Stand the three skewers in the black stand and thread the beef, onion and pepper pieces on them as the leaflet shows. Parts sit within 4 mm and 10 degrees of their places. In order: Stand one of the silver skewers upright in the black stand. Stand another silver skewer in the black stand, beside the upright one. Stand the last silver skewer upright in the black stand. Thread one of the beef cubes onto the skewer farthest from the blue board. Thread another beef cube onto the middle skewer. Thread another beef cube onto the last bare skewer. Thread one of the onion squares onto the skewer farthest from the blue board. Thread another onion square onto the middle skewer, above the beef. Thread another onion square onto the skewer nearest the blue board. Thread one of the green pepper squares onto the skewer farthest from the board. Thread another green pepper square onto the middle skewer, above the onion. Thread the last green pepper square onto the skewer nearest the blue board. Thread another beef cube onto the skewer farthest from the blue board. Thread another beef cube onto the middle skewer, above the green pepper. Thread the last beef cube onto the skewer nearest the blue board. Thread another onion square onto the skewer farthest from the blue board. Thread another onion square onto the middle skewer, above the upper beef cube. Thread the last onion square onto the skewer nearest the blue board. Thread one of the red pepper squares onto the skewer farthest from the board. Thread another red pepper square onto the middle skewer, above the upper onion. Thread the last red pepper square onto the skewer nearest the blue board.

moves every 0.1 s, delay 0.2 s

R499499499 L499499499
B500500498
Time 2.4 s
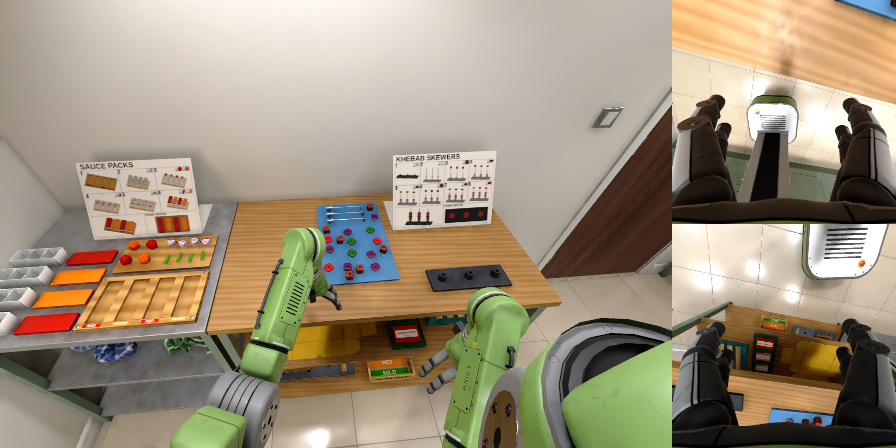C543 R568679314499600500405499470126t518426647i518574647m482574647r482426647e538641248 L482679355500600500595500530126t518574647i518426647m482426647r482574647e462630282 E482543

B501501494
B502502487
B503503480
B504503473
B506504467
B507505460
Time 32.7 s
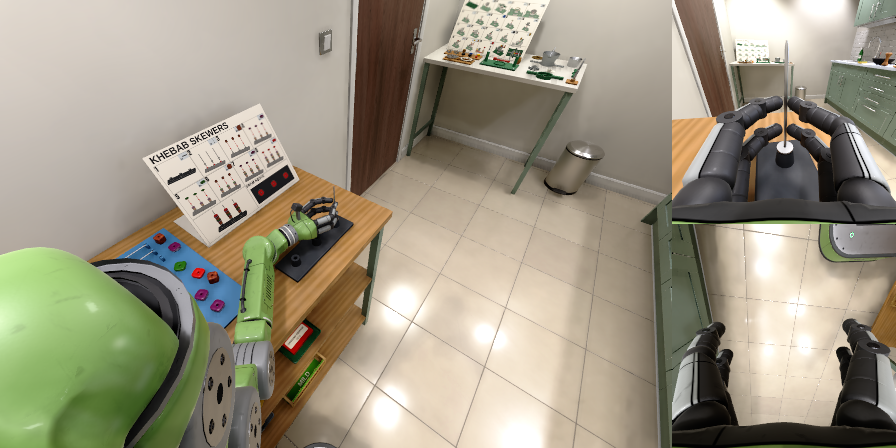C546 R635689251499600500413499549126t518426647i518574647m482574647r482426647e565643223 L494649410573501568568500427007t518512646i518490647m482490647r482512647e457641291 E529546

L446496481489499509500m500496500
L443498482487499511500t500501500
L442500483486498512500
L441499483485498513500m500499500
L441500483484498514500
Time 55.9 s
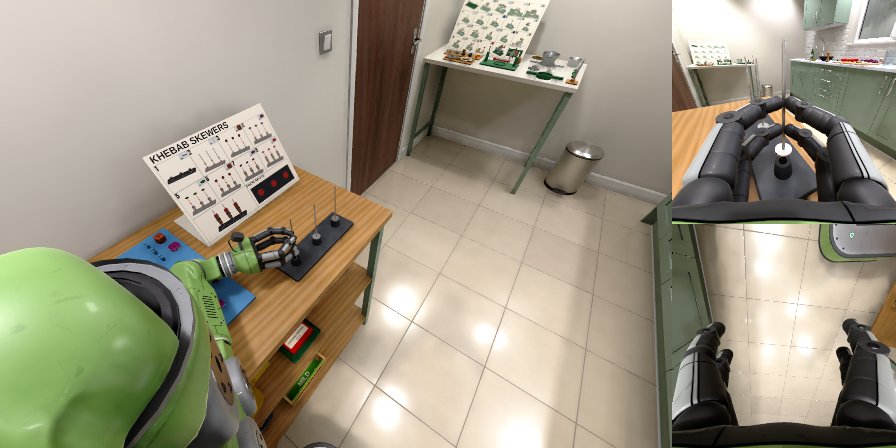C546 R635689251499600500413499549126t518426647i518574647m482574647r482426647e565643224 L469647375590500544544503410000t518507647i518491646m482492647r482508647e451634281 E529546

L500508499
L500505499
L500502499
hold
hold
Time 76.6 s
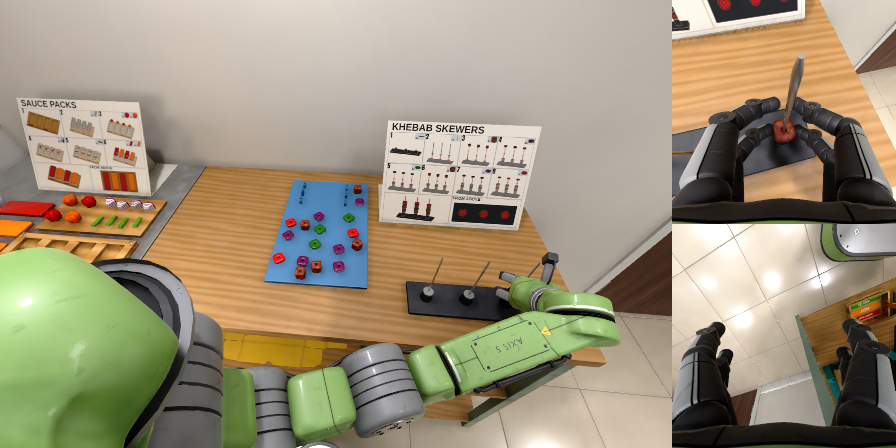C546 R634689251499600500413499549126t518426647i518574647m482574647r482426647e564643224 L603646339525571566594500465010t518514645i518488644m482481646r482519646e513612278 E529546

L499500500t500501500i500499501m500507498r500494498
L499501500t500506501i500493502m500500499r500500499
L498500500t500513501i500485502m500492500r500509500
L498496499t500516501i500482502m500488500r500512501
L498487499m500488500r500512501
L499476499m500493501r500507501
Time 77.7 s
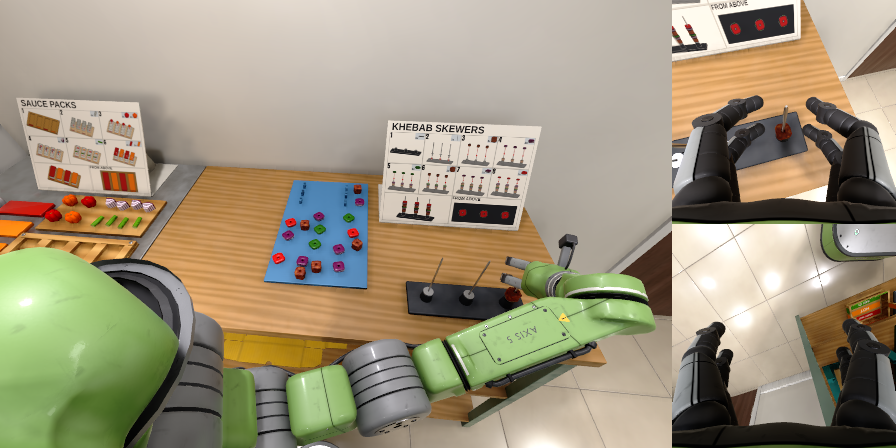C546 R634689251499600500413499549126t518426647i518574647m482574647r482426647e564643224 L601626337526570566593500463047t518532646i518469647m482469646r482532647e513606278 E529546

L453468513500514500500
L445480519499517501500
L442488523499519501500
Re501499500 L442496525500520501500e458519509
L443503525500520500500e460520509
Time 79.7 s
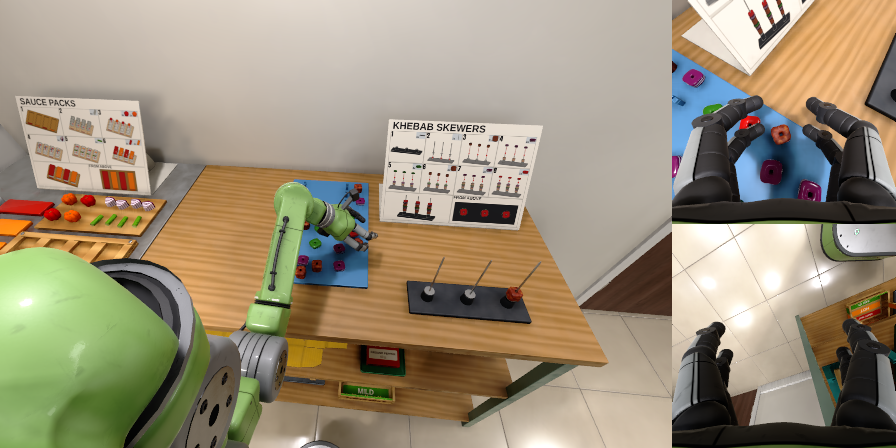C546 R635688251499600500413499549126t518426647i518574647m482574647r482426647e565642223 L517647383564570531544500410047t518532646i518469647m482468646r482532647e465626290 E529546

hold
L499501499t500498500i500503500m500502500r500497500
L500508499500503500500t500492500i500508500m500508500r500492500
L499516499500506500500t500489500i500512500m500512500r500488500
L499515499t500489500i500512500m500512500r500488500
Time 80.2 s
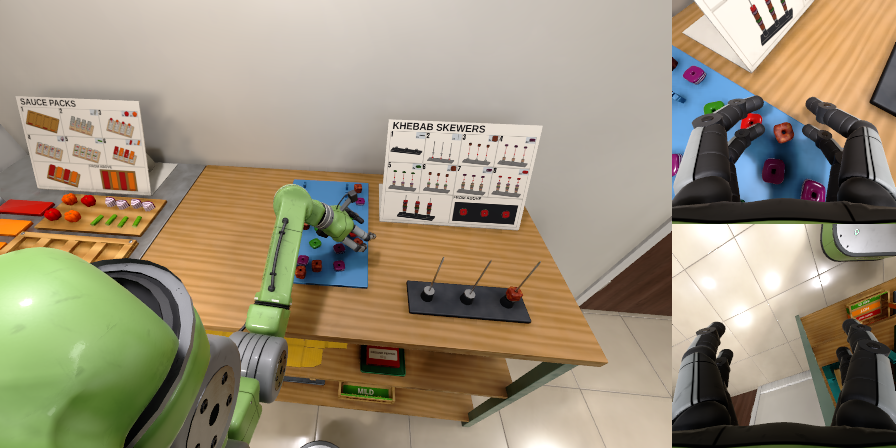C546 R635688251499600500413499549126t518426647i518574647m482574647r482426647e565642224 L516648383564570530543500410042t518529646i518471647m482470646r482529647e465626291 E529546

L499510499t500489500i500512500m500512500r500488500
L499505499t500499500i500502499m500502499r500498499
Lt500498499i500505498m500506498r500494498
L499501499t500499499i500504498m500507497r500493497
Lt500495498i500507498m500509497r500490497
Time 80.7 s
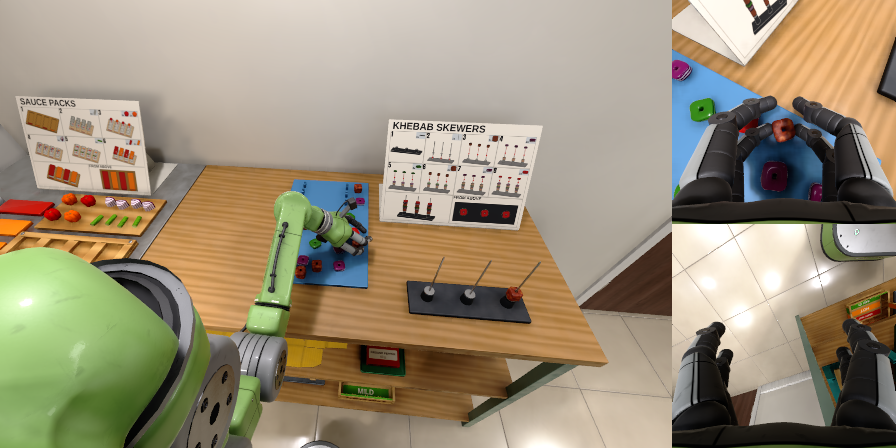C546 R635688251499600500413499549126t518426647i518574647m482574647r482426647e565642224 L516653383565570528539500408019t518518646i518484646m482480646r482519647e464627291 E529546

Lt500496499
L499499499
L499496499
L500491499
L502481498500499500500
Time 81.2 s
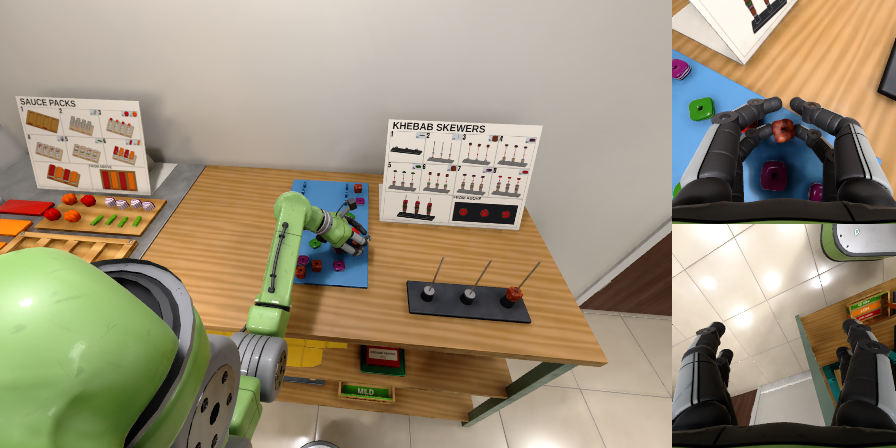C546 R635688251499600500413499549126t518426647i518574647m482574647r482426647e565642224 L516653382565570528539500408007t518513645i518490644m482481646r482518646e464627291 E529546

L506472494500498500500e503495501
L515462486500494500500e505494493
L524456478500489500500e508492486
Re501501501 L532454472500486500500e510491483
L537458468500484500500e511492483
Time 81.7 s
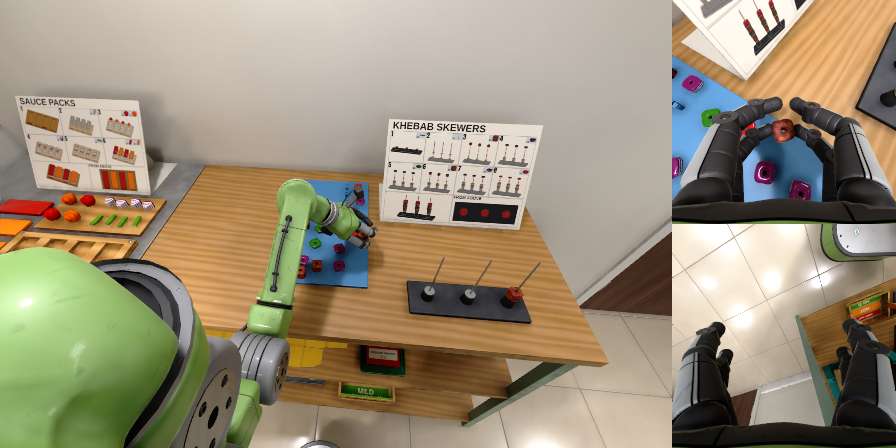C546 R635688251499600500413499549126t518426647i518574647m482574647r482426647e565642223 L522637377562571534548500412007t518513645i518490644m482481646r482518646e466625287 E529546

L540462466499483500500e513492485
L542466465499483500500e515491489
L543470463500483500500
L544473462500483499500
L546477461500483499500e530490497
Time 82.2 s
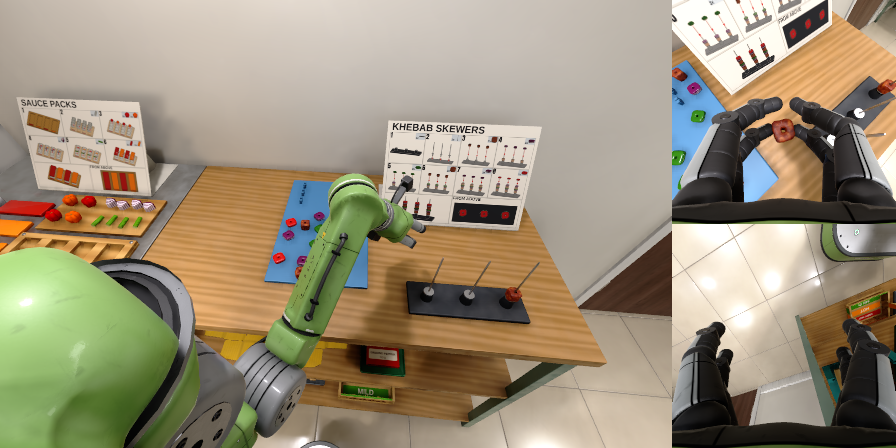C546 R635689251499600500413499549126t518426647i518574647m482574647r482426647e565642224 L543619360549571551572501431007t518513645i518490644m482481646r482518646e474620280 E529546

L547481460500484500500e537490498
L548486460500485500500e540488495
L546491461500487499500
L538497467500491499500
L528500474
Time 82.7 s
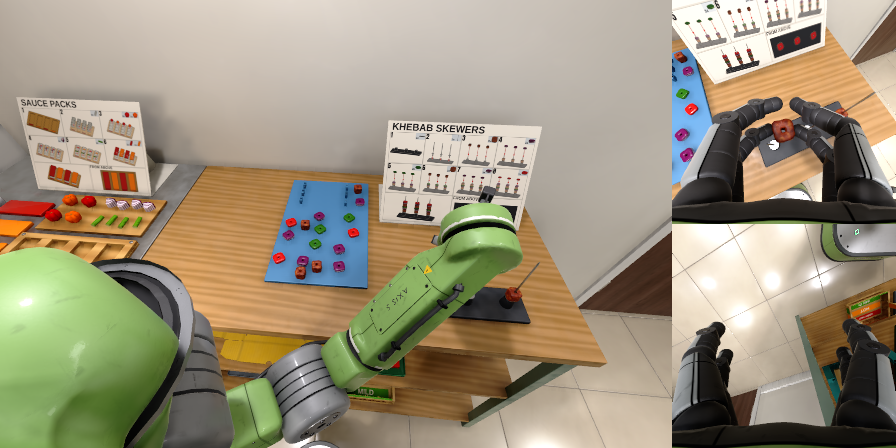C546 R635689251499600500413499549126t518426647i518574647m482574647r482426647e564642224 L567610340532571563589501454007t518513645i518491644m482481646r482518646e491614277 E529546

L514501486499499499500
L503500495
hold
L498499500500500500500
hold
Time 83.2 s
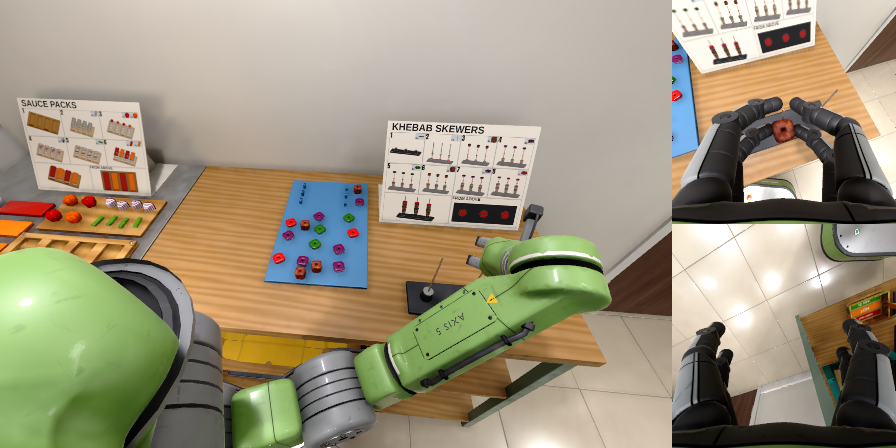C546 R635689251499600500413499549126t518426647i518574647m482574647r482426647e564642224 L575610333530571564591500458007t518513645i518491644m482481646r482518646e497612275 E529546

hold
hold
hold
hold
hold
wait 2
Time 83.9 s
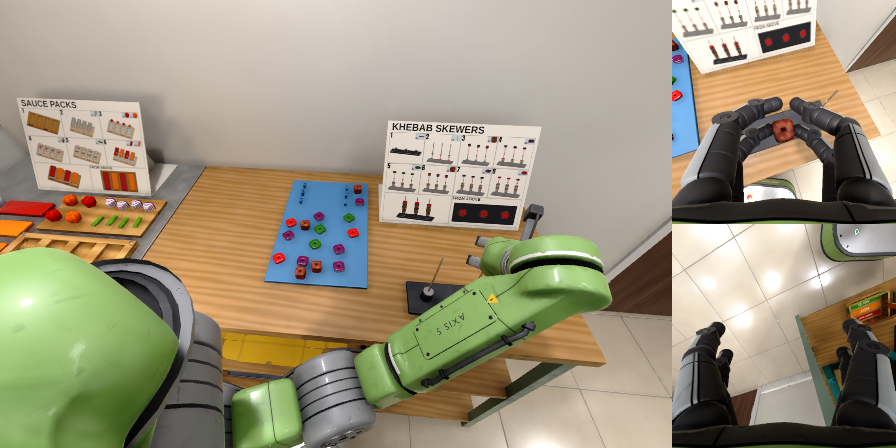C546 R635689251499600500413499549126t518426647i518574647m482574647r482426647e564642224 L575610333530571564591500458007t518513645i518491644m482481646r482518646e497611275 E529546

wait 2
L503500508500498500500
L507500517500497500500
L508500519500497500500
L506501515
L503502509
L500504504
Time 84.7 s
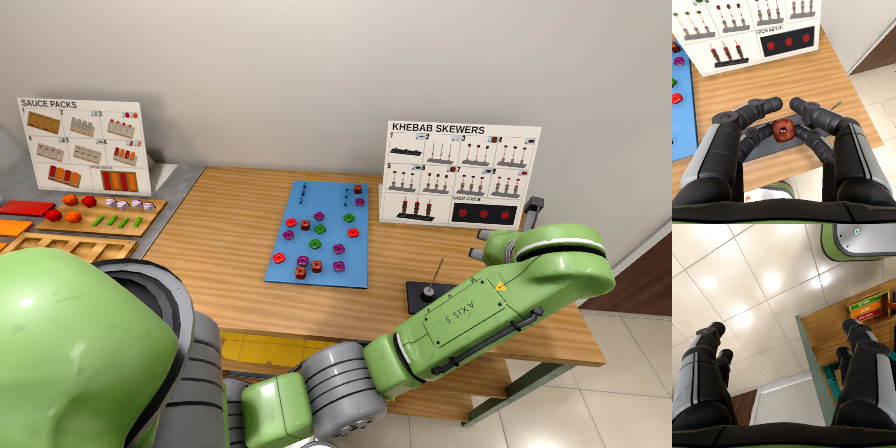C546 R635689251499600500413499549126t518426647i518574647m482574647r482426647e564642224 L578611340527571565592500461007t518513645i518491644m482481646r482518646e501609279 E529546

L498505501
L498506500
L498507499
L499508499
L499513499
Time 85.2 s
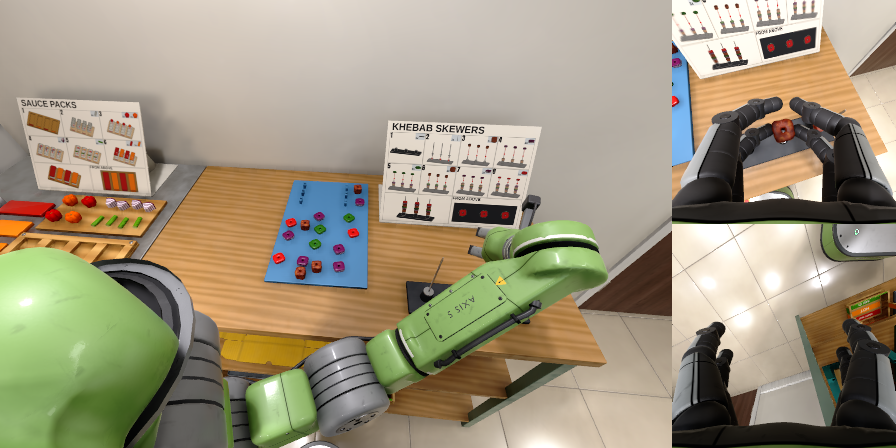C546 R635689251499600500413499549126t518426647i518574647m482574647r482426647e564642224 L579613342527571565592500461007t518513645i518491644m482481646r482518646e501611279 E529546

L499520500
L498533500
L498545500
L498550500
L499545500
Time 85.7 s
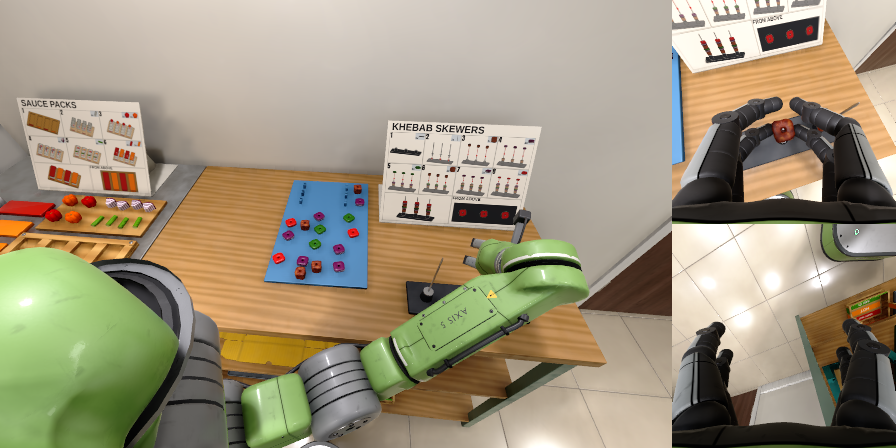C546 R635689251499600500413499549126t518426647i518574647m482574647r482426647e564642224 L579626341527571565592500461007t518513645i518491644m482481646r482518646e496617277 E529546

L499535499
L498524499
L498513499
L499507500
hold
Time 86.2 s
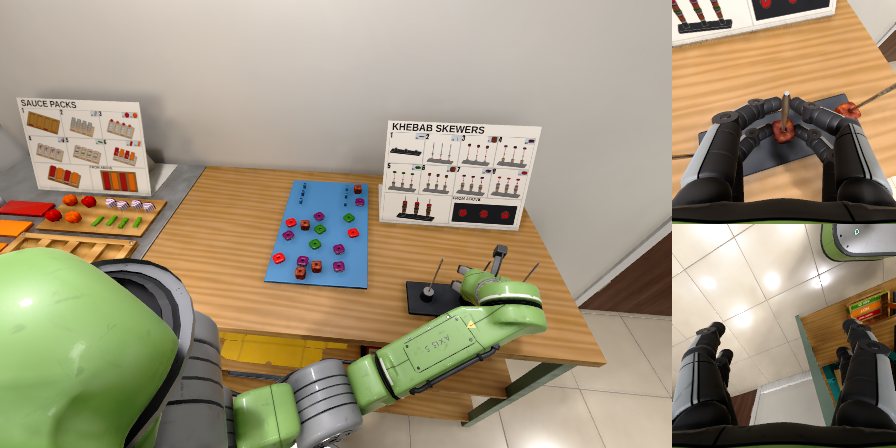C546 R635689251499600500413499549126t518426647i518574647m482574647r482426647e564642224 L579645342527571565592500461007t518513645i518491644m482481646r482518646e492624276 E529546

hold
L498499499
hold
hold
hold
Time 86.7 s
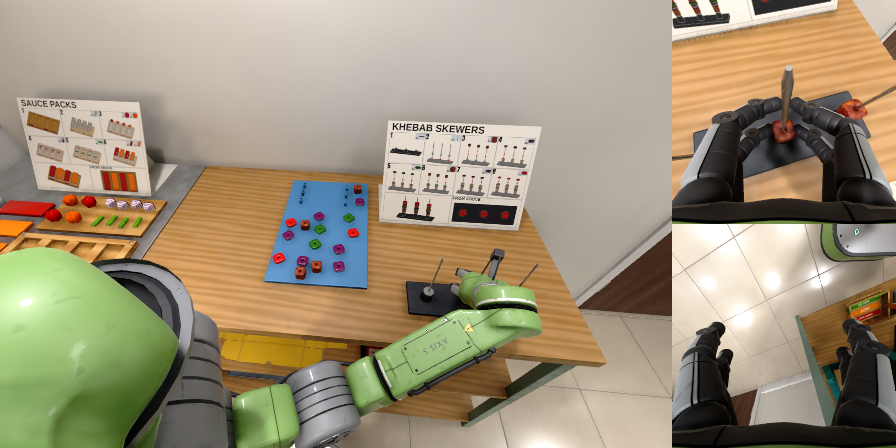C546 R635689251499600500413499549126t518426647i518574647m482574647r482426647e564642224 L579646342527571565592500461007t518513645i518491644m482481646r482518646e492624276 E529546

hold
hold
hold
hold
hold
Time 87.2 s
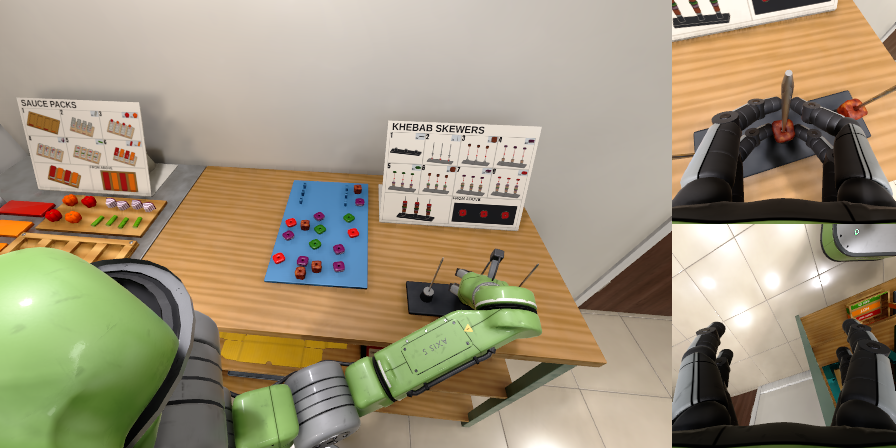C546 R635689251499600500413499549126t518426647i518574647m482574647r482426647e564642224 L579646341527571565592500461007t518513645i518491644m482481646r482518646e492624276 E529546

hold
hold
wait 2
L499499500500496500500
L499499500500493500500
hold
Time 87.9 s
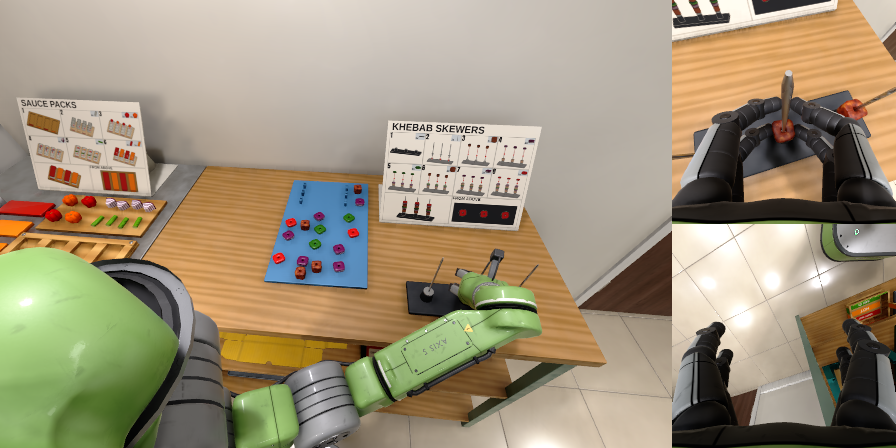C546 R635689251499600500413499549126t518426647i518574647m482574647r482426647e564642224 L579646342527571565592500461007t518513645i518491644m482481646r482518646e493624276 E529546

L499499499500498500500
hold
hold
hold
hold
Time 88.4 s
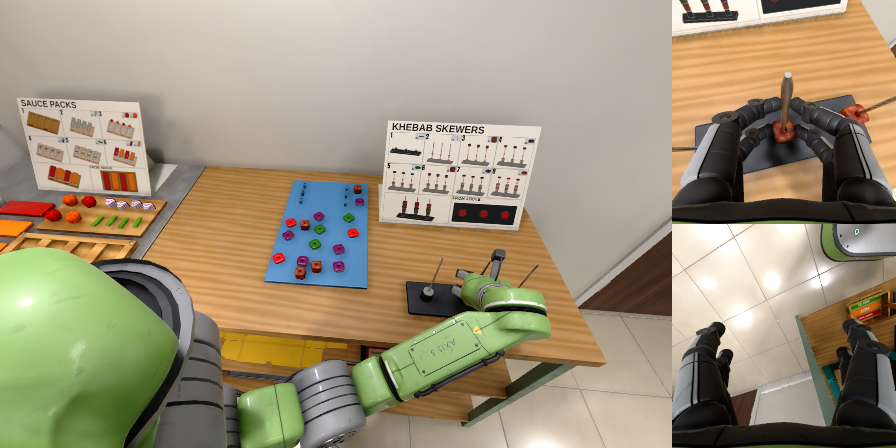C546 R635689251499600500413499549126t518426647i518574647m482574647r482426647e564642224 L579646342523571567595500467007t518513645i518491644m482481646r482518646e494623276 E529546

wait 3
L498500500
Lt500503500i500497500m500506498r500495498
Lt500510502i500488502m500497500r500503500
L499496499t500516502i500480502m500490500r500511500
L499487499t500515501i500481502m500488500r500513500
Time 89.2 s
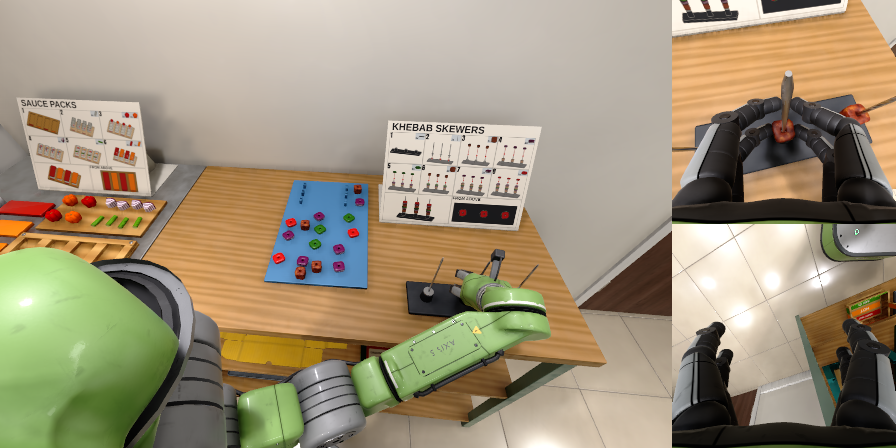C546 R635689251499600500413499549126t518426647i518574647m482574647r482426647e564642224 L579646342523571567595500467013t518516645i518487644m482481646r482519646e494623276 E529546

L499475499m500490500
L497460496t500504500
L495449492r500502500
L488444492
L479444496
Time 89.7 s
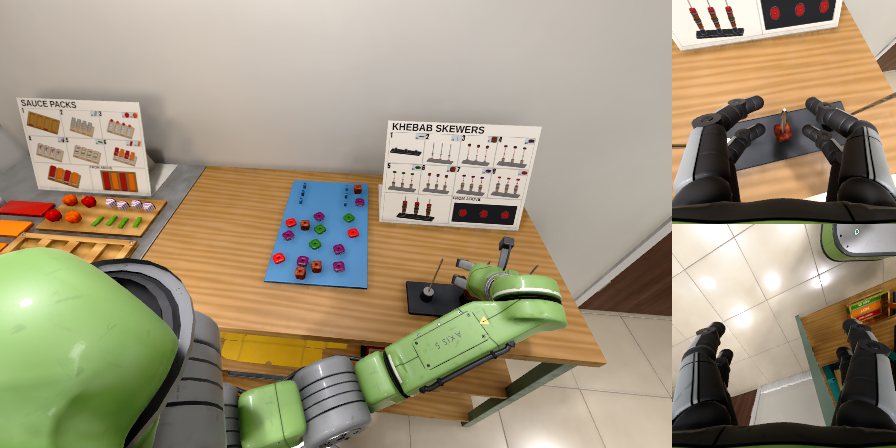C546 R635689251499600500413499549126t518426647i518574647m482574647r482426647e564642224 L578631340523571567594500467047t518531646i518469646m482469646r482531646e497618276 E529546

L467452507
L458462519
L453474531500499500500
L453483539500498500500
L455492543500497500500
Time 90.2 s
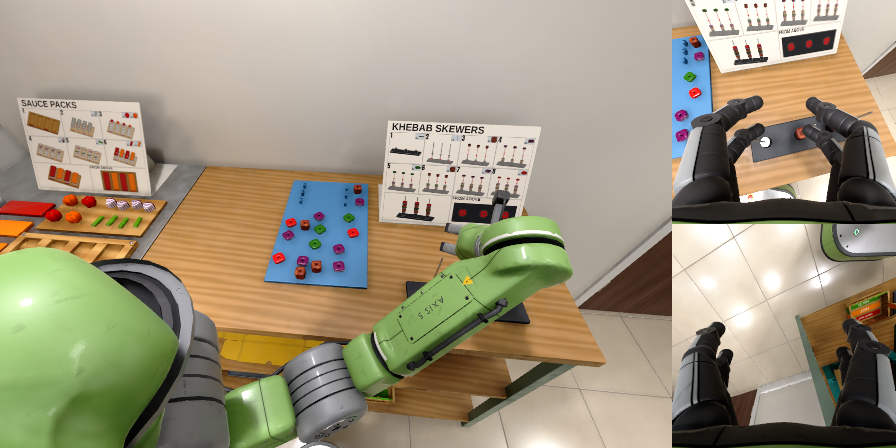C546 R635689252499600500413499549126t518426647i518574647m482574647r482426647e565642224 L562608346524571567594500467047t518532646i518469646m482468646r482531646e492612279 E529546

L458499545500496500500
L461504547501495500500
L463508549501495501500
L464511550500495501500
L466514550500495500500
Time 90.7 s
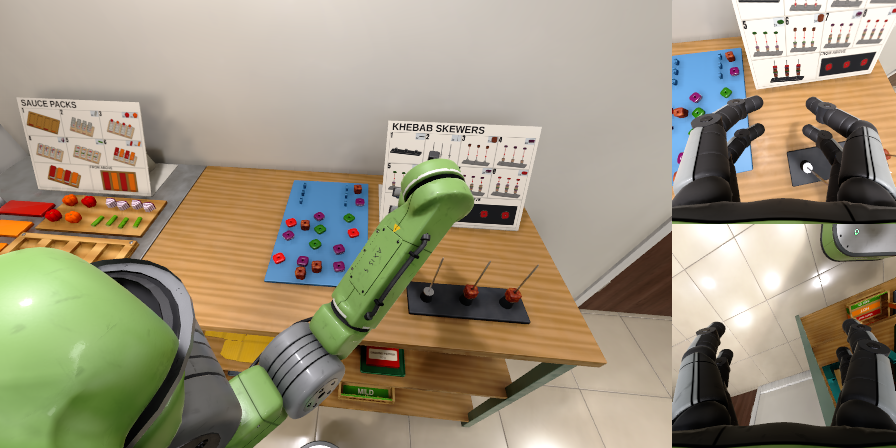C546 R635689251499600500413499549126t518426647i518574647m482574647r482426647e565642224 L541608371519571568596500473047t518532646i518469646m482468646r482531646e485612287 E529546

L469517551501494500500
L471519552501494500500
L473520552501495500500
L476521552501496500500
L478523552501496500500
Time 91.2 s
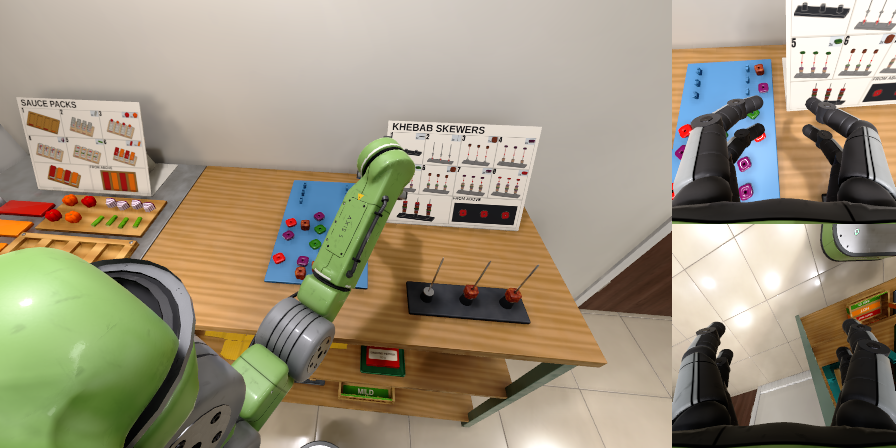C546 R635689251499600500413499549126t518426647i518574647m482574647r482426647e565642224 L525617398512572569598500482047t518532646i518469646m482468646r482531646e482613299 E529546

L480524552502496499500
L484526553
L488526553
L494527553501500500500
L500527550
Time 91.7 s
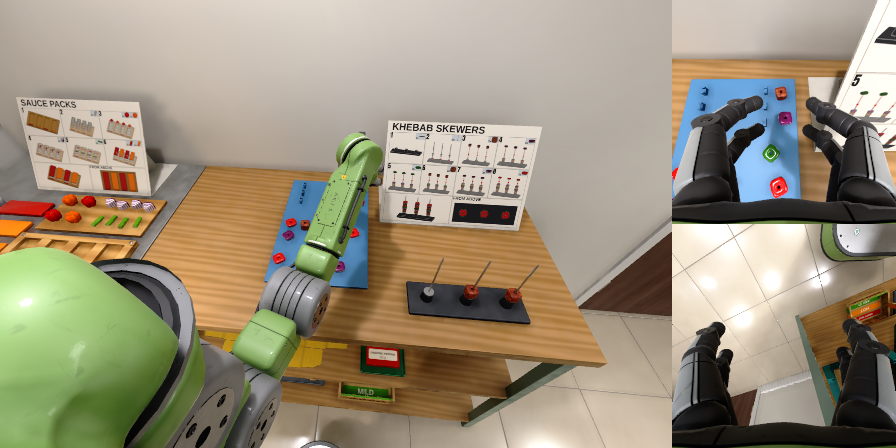C546 R635689251499600500413499549126t518426647i518574647m482574647r482426647e565642223 L516631426509571570599500488047t518532646i518469646m482468646r482531646e482610315 E529546

L506523541
L510516529
L508508514
hold
hold
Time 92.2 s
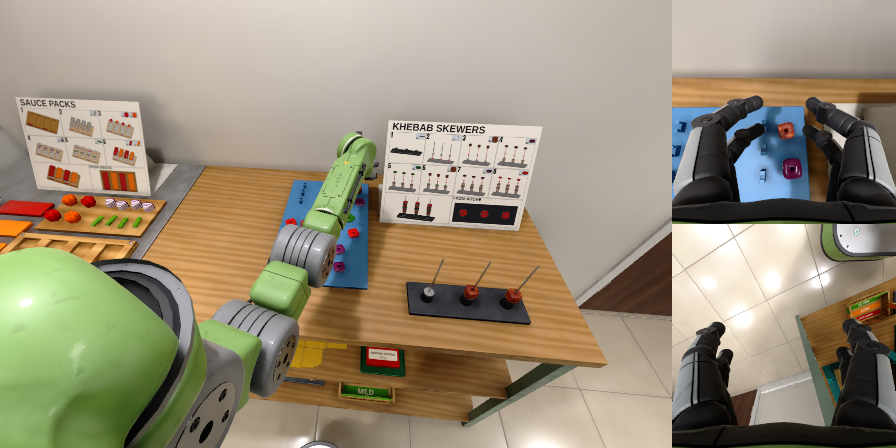C546 R634689251499600500413499549126t518426647i518574647m482574647r482426647e564642223 L517641445509571570599500488047t518532646i518469646m482468646r482531646e485601329 E529546

hold
hold
hold
L501500500
hold
hold
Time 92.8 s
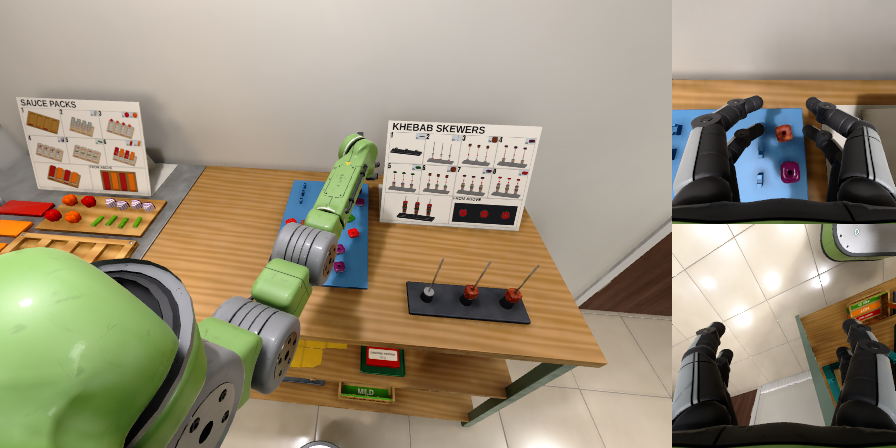C546 R635689251499600500413499549126t518426647i518574647m482574647r482426647e565642223 L518641445509571570599500487047t518532646i518469646m482468646r482531646e485602329 E529546

hold
L500505499500505500500
L500510500500509500500
L499514500500511500500
L499513500500511500500
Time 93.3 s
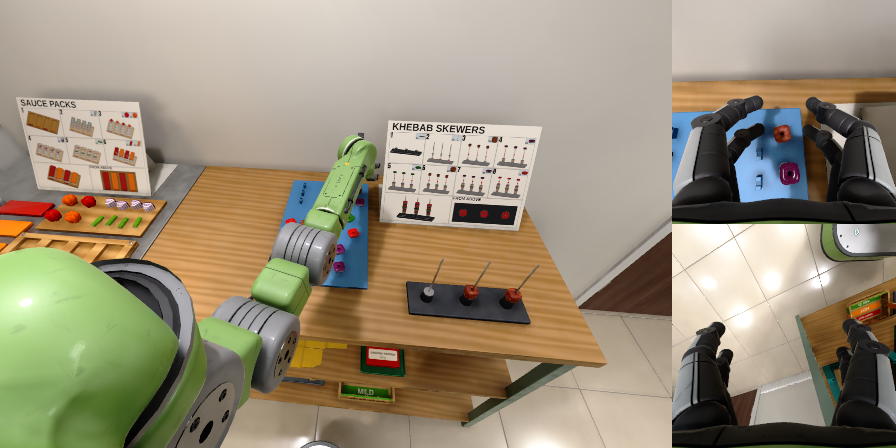C546 R635689251499600500413499549126t518426647i518574647m482574647r482426647e564642223 L519644446513571569598500481047t518532646i518469646m482468646r482531646e484603330 E529546

L500508499500507500500
hold
hold
hold
hold
hold
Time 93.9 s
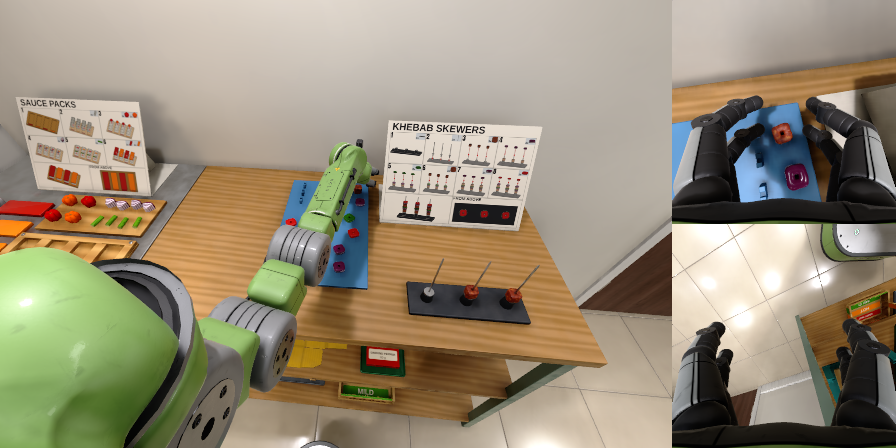C546 R635689251499600500413499549126t518426647i518574647m482574647r482426647e564642223 L519647446520571568596500471047t518532646i518469646m482468646r482531646e482604330 E529546

L498499498
hold
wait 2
L499508498t500495500i500505500m500505500r500495500
L498516498t500489500i500511500m500510500r500489500
L498516498t500488500i500511500m500511500r500488500
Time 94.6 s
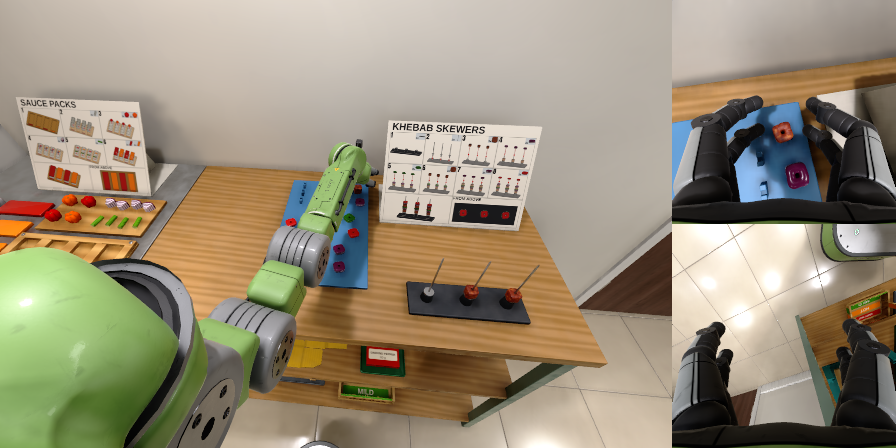C546 R635689251499600500413499549126t518426647i518574647m482574647r482426647e565642223 L519648446520571568596500471045t518531646i518469646m482469646r482531646e482605330 E529546

L499510499t500488500i500511500m500511500r500488500
Lt500490500i500511500m500511500r500489500
L499503498t500495500i500504500m500502501r500501500
Lt500496500i500505500m500497500r500501499
Lt500499499i500502499m500504498r500494498
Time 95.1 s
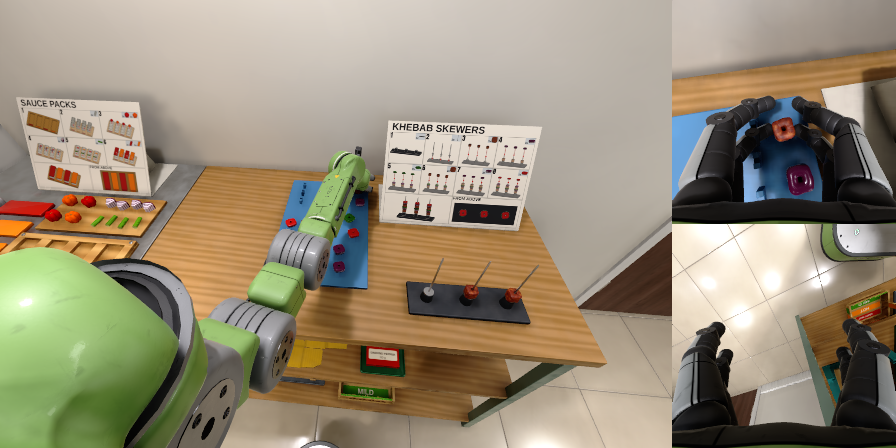C546 R635689251499600500413499549126t518426647i518574647m482574647r482426647e565642224 L519653446520571568596500471013t518514646i518485646m482481647r482519648e482606330 E529546

Lt500496498i500507497m500509497r500488497
L498500499t500496498i500506497r500487497
L498497499i500505498
L498492499
L497482499e499499500
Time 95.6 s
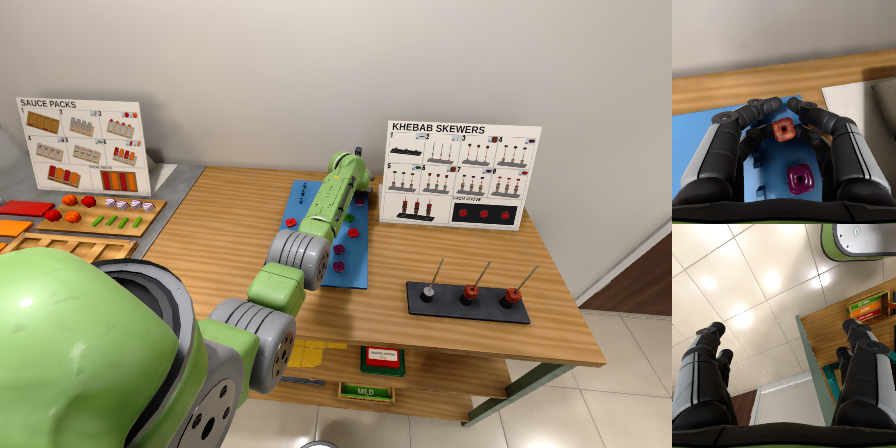C546 R635689251499600500413499549126t518426647i518574647m482574647r482426647e564642223 L518653445520571568596500471002t518509645i518491644m482482646r482518647e482606329 E529546

L495471495
L492459484500501500500
L492452472500502500500
L497455459500502500500
L503460450500503500500
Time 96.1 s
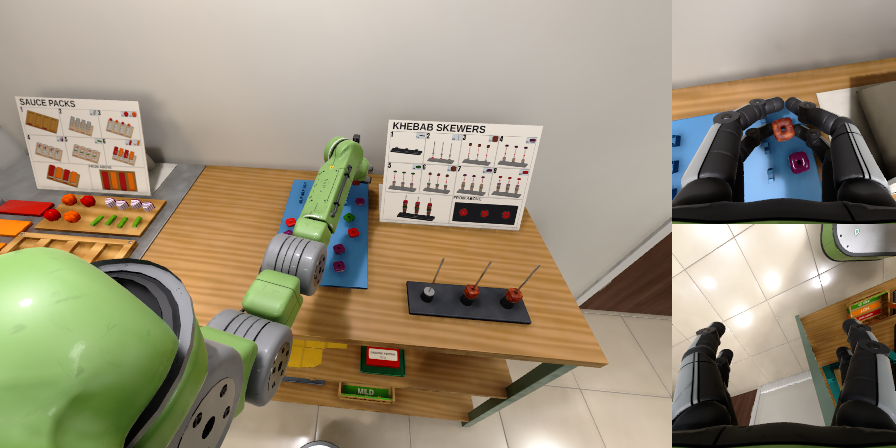C546 R635688251499600500413499549126t518426647i518574647m482574647r482426647e565642223 L516637439521571568595500470001t518509644i518492643m482481647r482518647e479607324 E529546

L509468444499503500500
L513472442499503500500
L516477441499503500500
L517479441499503500500
L518482440499503500500e502507468
